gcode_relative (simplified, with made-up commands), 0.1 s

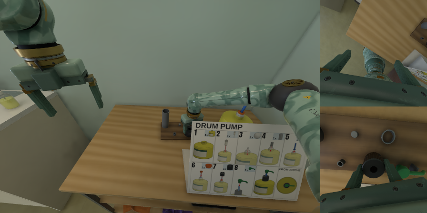R 512 -314 47, -1 -1 -100, 0 -100 1, 51. L 458 129 363, 0 0 -100, 0 -100 0, 110. Base. Camera 165 -26 547, 76 -23 -61, -29 -96 0

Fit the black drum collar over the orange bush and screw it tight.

T1 G91 G1 X0.0 Y0.1 Z3.0 A0.0 B0.0 C0.0 S45.2
